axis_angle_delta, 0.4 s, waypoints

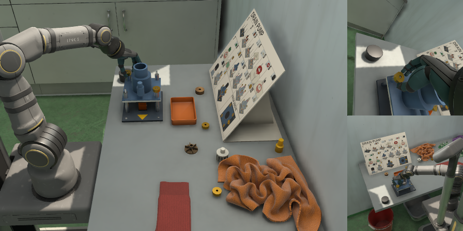R 276 353 107, 0 0 -100, 76 65 0, 26, tips 8 20 104, 17 58 105, 4 59 105. Base. Camera 410 -753 809, 1 77 -63, 100 -3 -1

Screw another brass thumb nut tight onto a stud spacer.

position: -0.8 0.0 0.0; rotation: 0.02 -1.00 0.06 0.1; gripper: 2.6; thumb: 0.4 0.0 0.0; index: 0.0 0.0 0.0; middle: 0.0 -0.1 0.0
base: 0.1 -0.1 0.0
